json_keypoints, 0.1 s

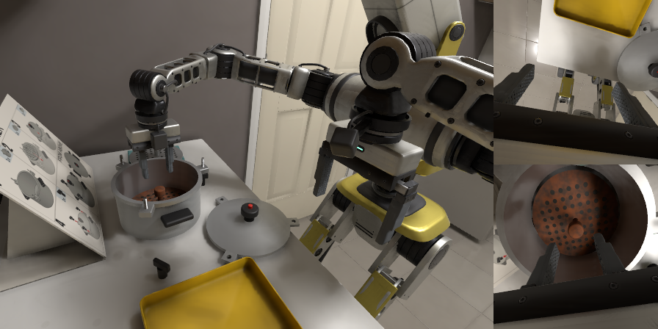R 493 -290 138, 0 0 -100, -100 -6 0, 50. L 320 130 254, 0 0 -100, 0 -100 0, 110. Base. Camera 638 317 501, -49 -72 -49, -85 52 7
{"right": {"points": [493.5, -290.4, 257.8, 527.9, -288.2, 137.6, 457.8, -292.7, 138.0]}, "left": {"points": [319.6, 130.1, 374.2, 319.8, 65.1, 254.2, 319.8, 195.1, 254.2]}, "base": [0.0, 0.0, 0.000]}

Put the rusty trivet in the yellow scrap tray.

{"right": {"points": [492.9, -290.2, 216.4, 527.6, -287.9, 96.3, 457.5, -292.1, 96.5]}, "left": {"points": [319.7, 130.0, 374.3, 319.9, 65.0, 254.3, 319.9, 195.0, 254.3]}, "base": [0.1, 0.0, 0.000]}
